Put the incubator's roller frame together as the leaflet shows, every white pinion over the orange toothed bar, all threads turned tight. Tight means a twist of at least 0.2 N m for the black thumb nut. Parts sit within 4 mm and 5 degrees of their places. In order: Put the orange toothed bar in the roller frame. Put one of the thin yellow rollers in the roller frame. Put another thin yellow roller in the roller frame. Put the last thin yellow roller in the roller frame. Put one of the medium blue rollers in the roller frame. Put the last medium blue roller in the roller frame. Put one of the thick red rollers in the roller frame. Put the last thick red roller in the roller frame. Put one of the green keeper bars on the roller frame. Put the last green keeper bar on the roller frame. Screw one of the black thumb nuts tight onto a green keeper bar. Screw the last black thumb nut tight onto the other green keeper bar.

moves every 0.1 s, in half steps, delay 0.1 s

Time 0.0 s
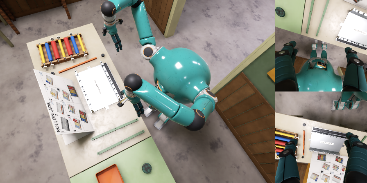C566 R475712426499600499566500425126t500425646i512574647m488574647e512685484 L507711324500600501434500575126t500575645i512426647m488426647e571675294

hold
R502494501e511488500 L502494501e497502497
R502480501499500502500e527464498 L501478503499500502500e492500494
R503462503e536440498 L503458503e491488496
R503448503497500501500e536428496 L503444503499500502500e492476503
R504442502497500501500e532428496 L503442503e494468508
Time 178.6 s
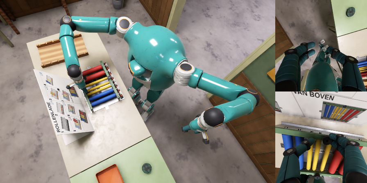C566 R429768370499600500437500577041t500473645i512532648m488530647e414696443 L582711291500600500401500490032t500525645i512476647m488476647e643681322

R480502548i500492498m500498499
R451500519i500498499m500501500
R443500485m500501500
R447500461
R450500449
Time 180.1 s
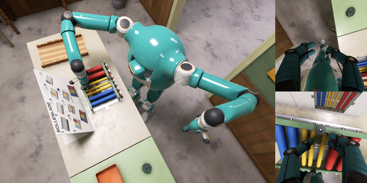C566 R430768378499600499437500577035t500473645i512527646m488525646e414695450 L582711291500600500401500490032t500525645i512476647m488476647e643681322

R445500460
R448500448
R483502447t500508499
R520500452t500503500
R524498469t500501500
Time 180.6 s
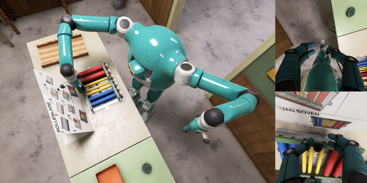C566 R419769369500600500437500577036t500472645i512526646m488526647e414697443 L582711291500600500401500490032t500525645i512476647m488476647e643681322

hold
R500500500
hold
R504500502
R525500513
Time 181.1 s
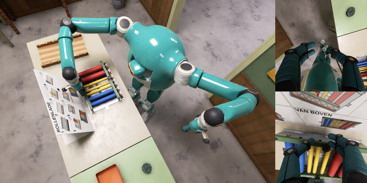C566 R422768365500600500437500577035t500473646i512526646m488526647e414698439 L582711291500600500401500490032t500525645i512476647m488476647e643681322

R547500526e499488517
R558502542
R549500549m500491499
R519500553m500494499
R481500546i500493499m500498500
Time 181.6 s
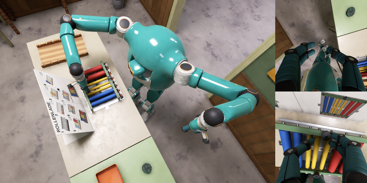C566 R431769373499600499437500577039t500473646i512531647m488527647e414696445 L582711291500600500401500490032t500525645i512476647m488476647e643681322

R453502519i500498500
R443502485m500501500
R447500461
R448498448
R483500447t500508499
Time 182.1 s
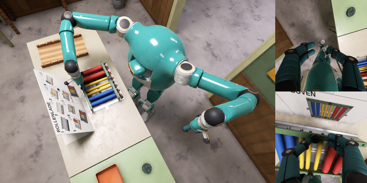C566 R422768375500600499436501577042t500466647i512526647m488526647e414696448 L583711291500600500401500490032t500525645i512476647m488476647e643681322

R524500454t500503499e503500451
R549498481
R558498516
R557502541t500499500
R546502550m500490499
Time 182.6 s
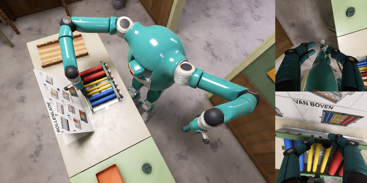C566 R426768368499600500437500577039t500474645i512526647m488535648e414696441 L582711291500600500401500490032t500525645i512476647m488476647e643681322

R521502554
R481498546i500494499m500498500
R451500519
R443502485i500499500
R447500461
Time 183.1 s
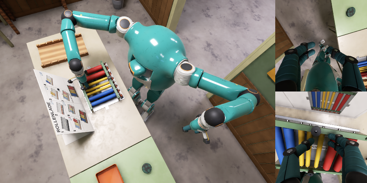C566 R427768379499600499437500577035t500473645i512526647m488525647e414695451 L582711291500600500401500490032t500525645i512476647m488476647e643681322

R450500449t500504500e501502457
R482502449t500508499i500501500
R523500455t500503500
R550500484
R553498513
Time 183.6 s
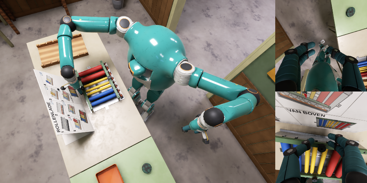C566 R421769367500600500437500577035t500473645i512526647m488525647e414697441 L582711291500600500401500490032t500525645i512476647m488476647e643681322

R531500530
R502500531m500491498
R490500520i500499500m500492498
R494500508m500498500
hold
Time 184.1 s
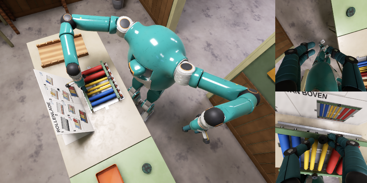C566 R426768372499600499437500577035t500473646i512527647m488526646e414696445 L582711291500600500401500490032t500525645i512476647m488476647e643681322

R500500500
Rt500505500i500495500m500496500
R500500500500502500500m500495500
Rt500505500i500494500m500495500
R500500500500504500500t500505500i500494500m500495500
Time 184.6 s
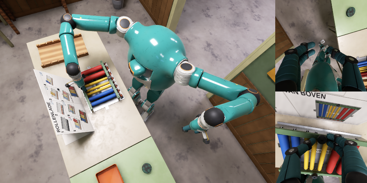C566 R426768372500600500437500578027t500477646i512522647m488522647e414696445 L582711291500600500401500490032t500525645i512476647m488476647e643681322

R500500500500506500500t500505500i500494500m500495500
R500500500500506500500t500505500i500494500m500495500
R500500500500508500500t500505500i500500499m500495500
R500500500500514500500t500505498i500495498m500496499
R500502500500524500500t500516493i500486495m500488495
